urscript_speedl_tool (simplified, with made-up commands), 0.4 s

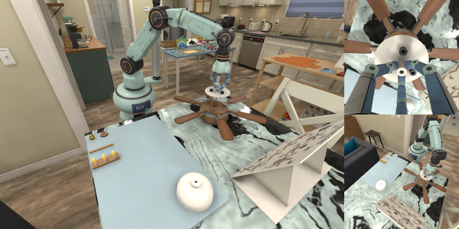R 256 366 794, 2 100 1, 57 0 -82, 16, tips 0 -16 145, 14 8 146, -14 8 145. Base. Camera 574, 0 57 82, 100 0 0

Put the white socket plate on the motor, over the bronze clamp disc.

speedl(in_tool([-0.003, 0.001, 0.123, -0.01, -0.02, -0.02]), a=5)
rq_move(253)
set_thumb([0.000, 0.000, 0.000])
set_index([0.000, 0.000, 0.000])
set_middle([0.000, 0.000, 0.000])
set_base([0.000, 0.000, 0.000])
